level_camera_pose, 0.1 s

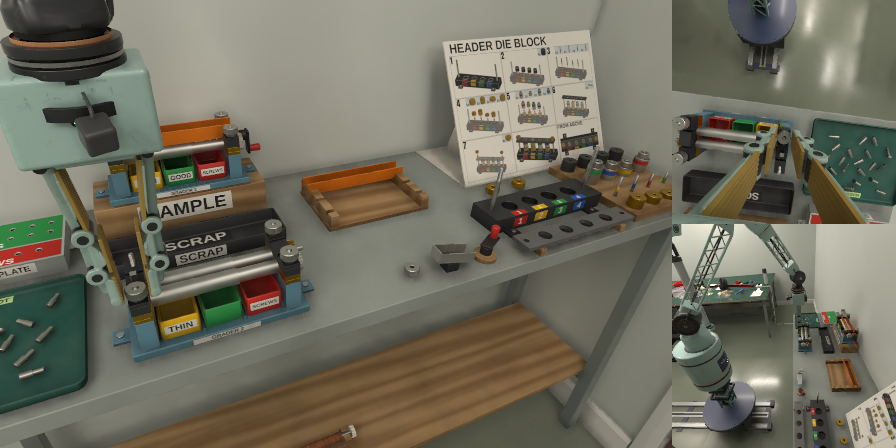R -224 350 405, 0 100 0, -91 0 -41, 28. Base. Camera 472, 2 56 83, 100 -3 0
R444588351500600500409500459028 B500500500

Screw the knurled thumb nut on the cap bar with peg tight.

R444587351500600500409500459012
